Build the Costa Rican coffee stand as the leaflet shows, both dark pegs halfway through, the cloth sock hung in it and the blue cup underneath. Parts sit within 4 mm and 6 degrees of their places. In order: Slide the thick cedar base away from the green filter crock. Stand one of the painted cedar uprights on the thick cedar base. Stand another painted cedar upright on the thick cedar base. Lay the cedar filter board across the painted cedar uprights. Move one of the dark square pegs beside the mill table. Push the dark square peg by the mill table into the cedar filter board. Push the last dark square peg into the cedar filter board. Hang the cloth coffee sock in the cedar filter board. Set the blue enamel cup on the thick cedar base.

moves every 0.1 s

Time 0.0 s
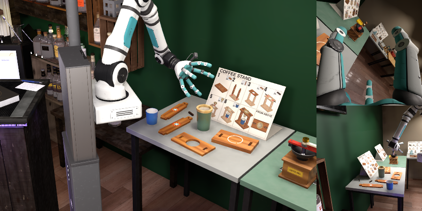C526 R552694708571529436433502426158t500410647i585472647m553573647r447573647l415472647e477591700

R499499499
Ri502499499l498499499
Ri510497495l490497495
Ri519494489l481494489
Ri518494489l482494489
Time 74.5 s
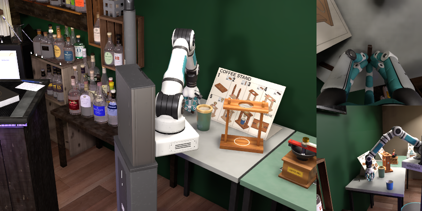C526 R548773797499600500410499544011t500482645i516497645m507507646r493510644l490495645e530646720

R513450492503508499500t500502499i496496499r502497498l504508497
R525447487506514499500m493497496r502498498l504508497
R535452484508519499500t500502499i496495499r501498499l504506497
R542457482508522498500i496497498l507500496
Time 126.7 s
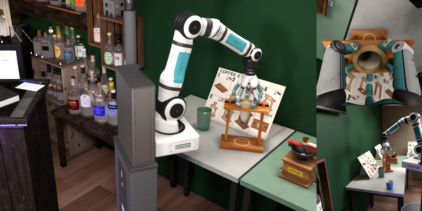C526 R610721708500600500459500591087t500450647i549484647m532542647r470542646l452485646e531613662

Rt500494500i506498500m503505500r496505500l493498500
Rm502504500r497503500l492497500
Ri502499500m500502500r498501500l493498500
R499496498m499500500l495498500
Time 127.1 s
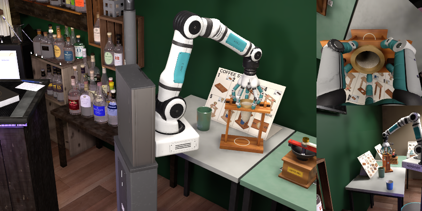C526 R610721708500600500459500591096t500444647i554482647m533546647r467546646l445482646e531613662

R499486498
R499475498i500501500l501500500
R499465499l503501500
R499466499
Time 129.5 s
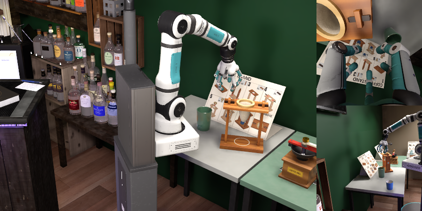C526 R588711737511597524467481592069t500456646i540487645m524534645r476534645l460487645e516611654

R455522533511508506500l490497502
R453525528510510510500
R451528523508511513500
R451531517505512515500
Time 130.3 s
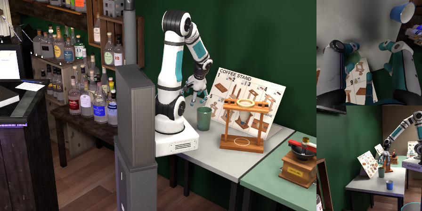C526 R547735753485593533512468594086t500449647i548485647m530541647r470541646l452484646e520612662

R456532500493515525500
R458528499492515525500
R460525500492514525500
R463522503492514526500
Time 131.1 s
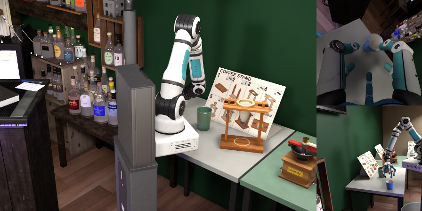C526 R510757758433567531557520579086t500449647i548485647m530541647r470541646l452484646e533623693

R476517514500506512500
R486510508500503506500
R496503502
hold
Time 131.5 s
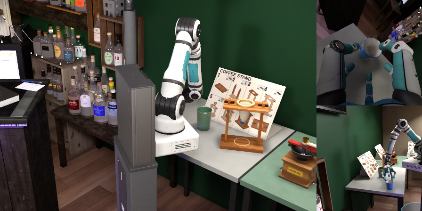C526 R505761761429562534559525577086t500449647i548485647m530541647r470541646l452484646e534629701

hold
R490507504501500500500
R482515508501499501500
R482515508
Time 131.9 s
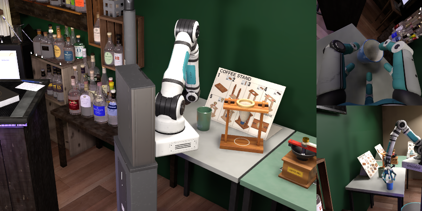C526 R500765763428561533558525578086t500449647i548485647m530541647r470541646l452484646e533631705

R487510505501500500500
R490508504
R490507503
R494504502
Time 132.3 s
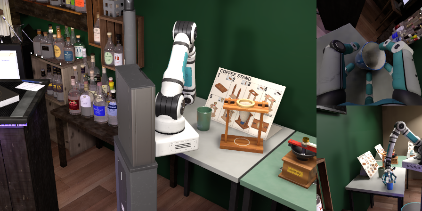C526 R496768765429561534558524578086t500449647i548485647m530541647r470541646l452484646e531635709

hold
hold
Rt500502500i498500500m499498500r501499500l501500500
Rt500505500i495501500m497496500r503496500l505502500
Rt500508500i492503500m495493500r505493500l508503500
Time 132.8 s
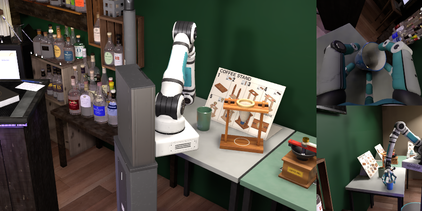C526 R496769766429561534558524578081t500452647i545485647m528539647r472539646l454485646e531635710

Rt500510500i490503500m494491500r506491500l510503500
Rt500511500i489504500m493490500r507490500l511503500
Rt500502500i489504500m493490500r507490500l511503500
Rt500498499i488504500m500500499r505493500
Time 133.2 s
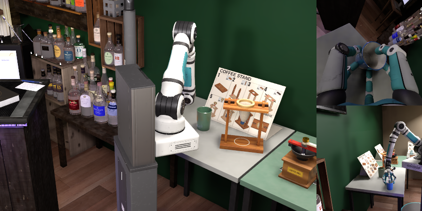C526 R496769766429561534558524578063t500457647i533489647m523532648r479529647l465488647e531635710

Rt500504498i499500499m498496498r501499499l501501499
Rt500510498i497501498m497494497r502498498l501501499
Rt500511498i496501497m493490497r503496497l506502497
Rm493490497
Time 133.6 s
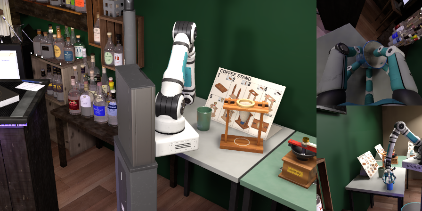C526 R496769766429561534558524578058t500460647i528491645m522532647r482526645l469490645e531635710

Rt500507498
Rt500507498l502501499
Rm495490497
hold
R499498499
R499490499
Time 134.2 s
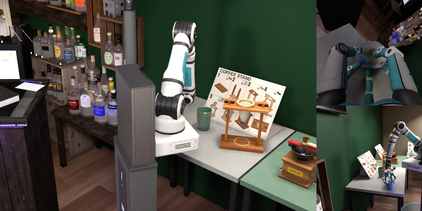C526 R496768766429561534558524578056t500460647i526492644m522532647r483524644l471491644e531635710

R501479498r501500500l502501500
R509463491500500499500
R519454483500500498500m496489497r501499500l501500500
R530459472501499498500
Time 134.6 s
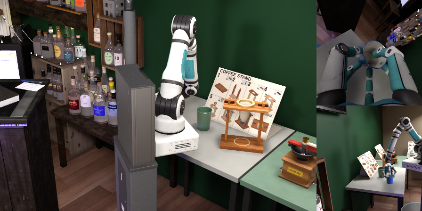C526 R502753761430563534559522578056t500460647i526492644m522532647r483524644l472491644e529625697

R538471464500499497500
R542481459499500497500
R541488456499501498500
R540493453499502499500
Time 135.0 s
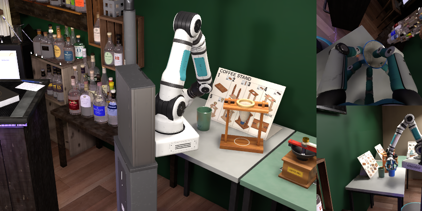C526 R520745743433565535560520577056t500460647i526492644m522532647r483524644l472491644e532617679

R539495451499503499500t500508498m497489497l500501500
R537498449499505500500
R535500447499507502500
R533501448500510504500
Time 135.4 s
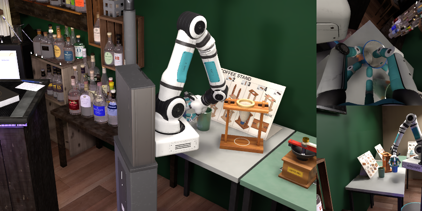C526 R534744724435565540566521572056t500460647i526492644m522532647r483524644l472491644e535615668

R532501450501512504500
R531502455502515504500
R532503460503518505500
R534505463503521505500m496490497r500501500l501500500
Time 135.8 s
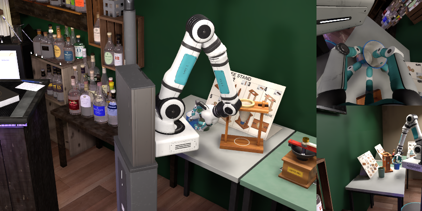C526 R551745704444558559581525553056t500460647i526492644m522532647r483524644l472492644e543616659

R540507465503525503500
R545509466503528502500
R548511467502529501500r500499500
R549513469500529500500
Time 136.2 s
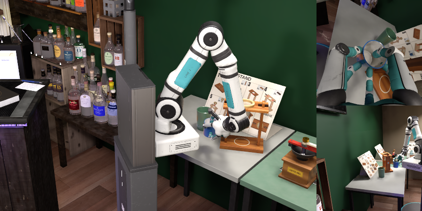C526 R569749692467554578594526522056t500460647i526492644m522532647r483524644l472492644e553620647

R549514470497529499500
R550515470495529499500
R552516473495529500500
R548517483495526500500
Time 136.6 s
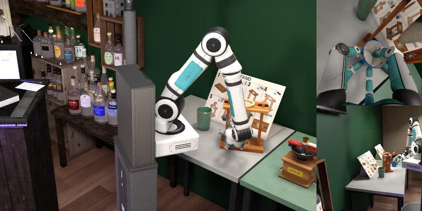C526 R595756679505559581593525475056t500460647i526492644m522532647r483524644l472491644e557624639

R536515499495518500500
R522511510497511500500
R510506508l500501500
hold
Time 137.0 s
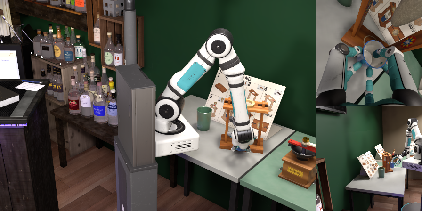C526 R603761682516562577589525462056t500460647i526492644m522532647r483524644l472492644e561626640

hold
hold
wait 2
R499499501
hold
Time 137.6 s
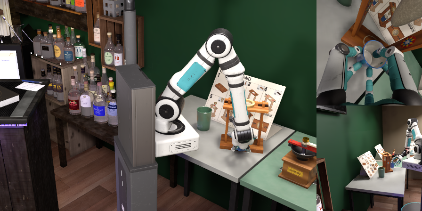C526 R603761682516562577589524462056t500460647i526492644m522532647r483524644l472492644e561626641

hold
hold
R502500509
R505501519
R506501523
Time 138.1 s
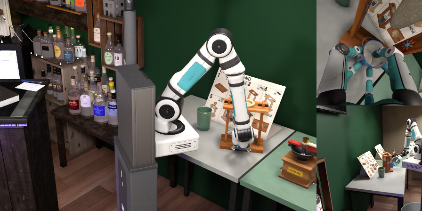C526 R604761686516561577589524462056t500460647i526492644m522532647r483524644l472492644e562626643

R505501521
R504502517
R503503513500500499500
R501504509
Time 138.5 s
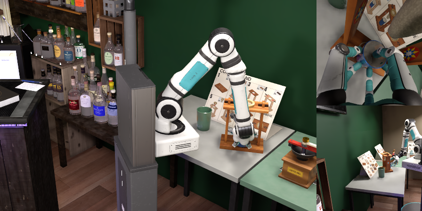C526 R607762694516562577589524462056t500460647i526492644m522532647r483524644l472492644e565627648

R500505505500500500500t500506499m497492498r501500500
Rt500502500m499497500r501500500
Rt500499500m500501500r499500500
Ri501500500m500501500r499501500l499500500
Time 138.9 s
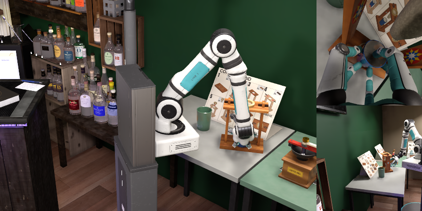C526 R607764696516562577589524462058t500459647i526492644m523533647r483524644l472492644e566628649

Rt500499499i502499500l498499500
Rm501501499r499502500
Rt500497499i504499500m502502499r498503500l496499500
Rt500495500i509497501m503504499r494507501l492497501
Ri512496502m502503500r493509502l490496502
Rt500499500i511497502m501501500
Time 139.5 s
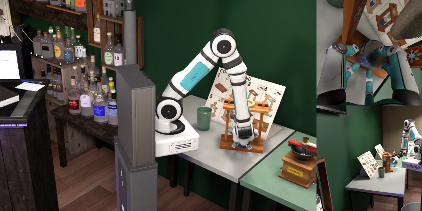C526 R607764696516562577589524462069t500455646i534489645m526536646r478530645l464489645e566628649

Rt500501500i507498502m500499500r496505501l494497501
Rt500502500i504499501r498503501
hold
hold
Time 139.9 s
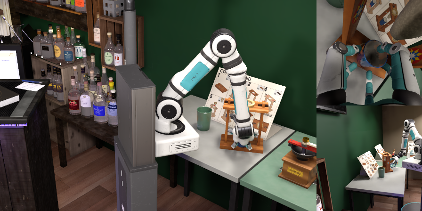C526 R607764696516562577589524462072t500456646i541487646m526536646r475535647l459487646e566628649

R500500502505500499500
R501502505510500497500
R502502506513500497500
R501502506513499497500
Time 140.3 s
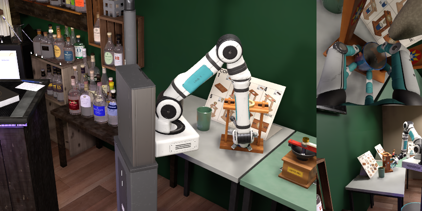C526 R607764698517549585590527466072t500456646i541487646m526536646r475535647l458487646e572633647

R501502506513500497500
R501502506513500497500
R501502507513500497500
R501502506512500497500
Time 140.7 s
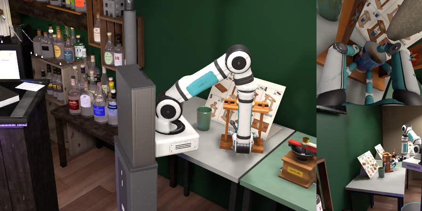C526 R608765701519534592591529471072t500456646i541487646m526536646r475536647l458486646e582643645

R500501503
R499501500
R497500494501500500500r498501500l497501501
R496499486r497501500
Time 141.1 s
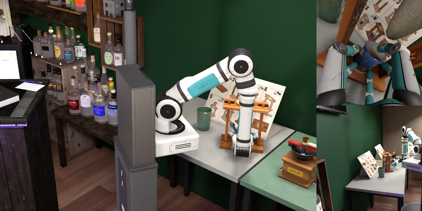C526 R608765700519528594592529473071t500456646i541487646m526536646r476535646l461486646e584647643

R494496479497500501500l496501501
R493493475494500501500r496501500l496502500
R493491472491500501500r499500500l499500500
R494491473491500502500
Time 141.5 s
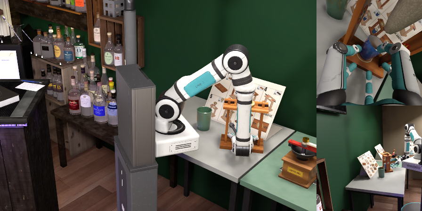C526 R606763689519537591591528470072t500456646i541487646m526536646r473536646l457487647e578641637

R496494483494500502500r501500500l501499500
hold
R499499500499499500500
hold
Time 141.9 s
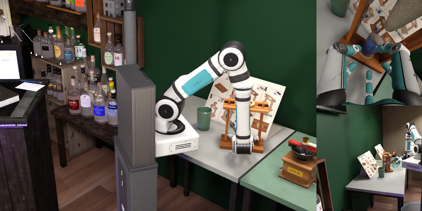C526 R605762686518541589591528469072t500456646i541487646m526536646r474536646l458486647e574637635

hold
R498485486501499499500t500498500i502499500m501502500r499501500l498500500
R496470472502499498500t500494500i506498500m503504500r497504500l495499500
R493462467501499499500t500491500i509497500m505507500r495507500l492497500
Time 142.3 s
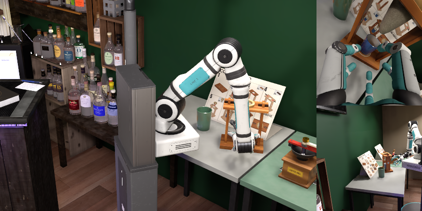C526 R604754678518539590592527470078t500453646i544486646m527538646r472538646l455486647e568633632

R491460471t500489500i511497500m507509500r494509500l490496500
R492459473499500501500t500491500i509497500m506508500r494508500l491497500
R493462475499501502500
R495476484r498503500
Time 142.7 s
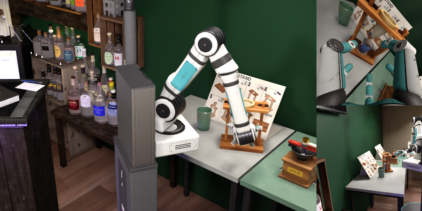C526 R601737667518541589591528469099t500443646i554483646m533546646r466546647l446482647e551622632

hold
hold
hold
hold
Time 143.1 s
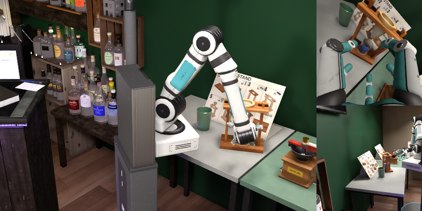C526 R601737667518541590591528469100t500442646i555482646m534547646r466547647l445482647e549621632

hold
hold
hold
hold
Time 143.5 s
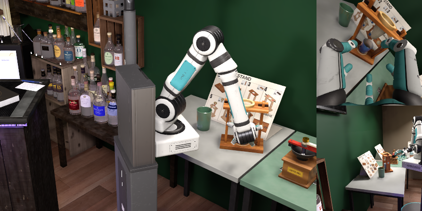C526 R601737667518541590591528469100t500442646i555482646m534547646r466547647l445482647e549621632

hold
hold
hold
hold
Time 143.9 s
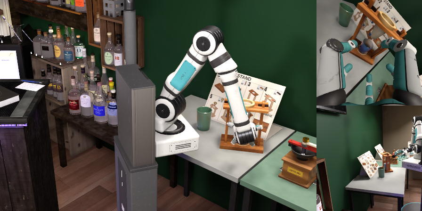C526 R601737667518541590591528469100t500442646i555482646m534547646r466547647l445482647e549621632

done
